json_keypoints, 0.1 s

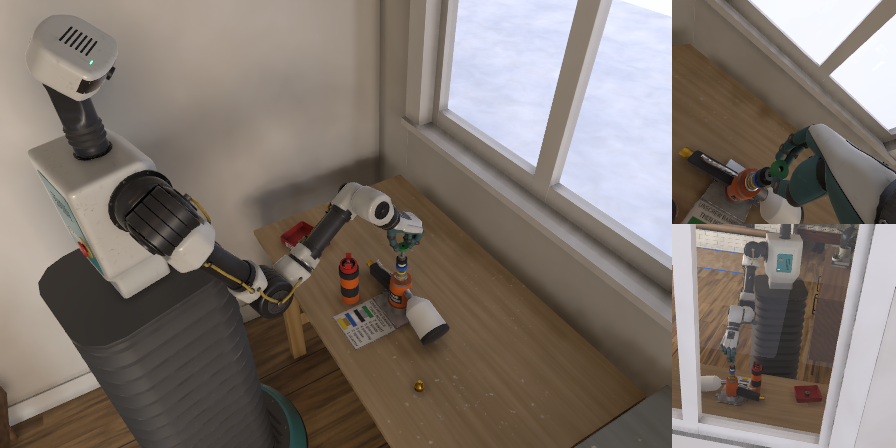R 552 -285 254, 0 0 -100, 97 -24 0, 21, tips 15 30 124, 24 65 125, 6 66 125, -10 43 56, -22 42 51. Base. Camera -222 -911 1213, 49 56 -66, 72 -69 -5
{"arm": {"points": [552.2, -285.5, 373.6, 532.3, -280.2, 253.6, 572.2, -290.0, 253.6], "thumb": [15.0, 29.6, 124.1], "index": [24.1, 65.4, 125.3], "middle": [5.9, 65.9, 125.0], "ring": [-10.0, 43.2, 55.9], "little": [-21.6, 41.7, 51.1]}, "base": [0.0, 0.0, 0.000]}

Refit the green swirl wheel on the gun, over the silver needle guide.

{"arm": {"points": [547.9, -286.8, 368.7, 537.0, -280.7, 248.6, 562.8, -287.1, 248.9], "thumb": [16.0, 42.1, 120.8], "index": [23.1, 58.4, 123.3], "middle": [5.8, 59.8, 122.9], "ring": [-10.1, 43.5, 55.6], "little": [-21.0, 41.6, 51.0]}, "base": [0.0, 0.1, 0.000]}
